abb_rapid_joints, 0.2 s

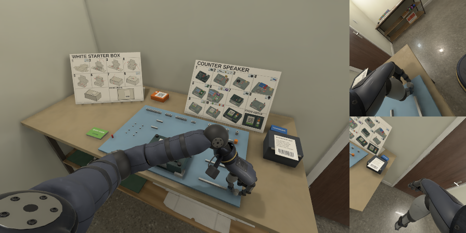R joints -11 130 22 114 104 -52 43, 500 -305 312, 0 0 -100, 100 0 0, 96, tips 15 -12 123, 21 106 124, 4 106 125, -13 107 122, -28 104 102. L joints 45 28 -50 103 70 -76 -26, 478 30 32, 0 0 -100, -15 99 0, 3, tips 15 -34 124, 16 -59 126, 6 -44 68, -9 -40 60, -21 -39 54. Torso joints 633. Base. Head 33 37. Camera 123 47 559, 67 43 -60, 54 -84 0
T_ROB_R: MoveAbsJ [-10.8,129.5,22.4,114.4,103.8,-51.6,43.5], vmax, fine, tool0;
T_ROB_R: g_MoveTo 96.0;
T_ROB_R: Set_thumb [14.9,-12.0,123.1];
T_ROB_R: Set_index [21.1,105.6,124.2];
T_ROB_R: Set_middle [3.9,106.3,125.3];
T_ROB_R: Set_ring [-12.5,106.7,121.6];
T_ROB_R: Set_little [-28.1,104.4,102.2];
T_ROB_L: MoveAbsJ [45.3,28.1,-50.1,103.2,69.6,-76.3,-25.8], vmax, fine, tool0;
T_ROB_L: g_MoveTo 3.1;
T_ROB_L: Set_thumb [15.3,-33.6,124.1];
T_ROB_L: Set_index [16.5,-59.4,125.6];
T_ROB_L: Set_middle [6.0,-43.9,68.1];
T_ROB_L: Set_ring [-9.5,-40.0,60.1];
T_ROB_L: Set_little [-21.0,-39.3,54.4];
Set_torso [633.4];
Set_base [0.0,0.0,0.0];
Set_head [33.0,37.0];

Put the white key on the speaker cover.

T_ROB_L: MoveAbsJ [46.1,28.0,-49.8,103.6,70.1,-77.1,-25.1], vmax, fine, tool0;
T_ROB_L: g_MoveTo 0.0;
T_ROB_L: Set_thumb [16.3,-38.6,123.1];
T_ROB_L: Set_index [16.5,-54.4,124.6];
T_ROB_L: Set_middle [6.0,-43.9,65.9];
T_ROB_L: Set_ring [-9.5,-40.2,58.6];
T_ROB_L: Set_little [-21.0,-40.3,52.4];
Set_head [32.8,37.0];
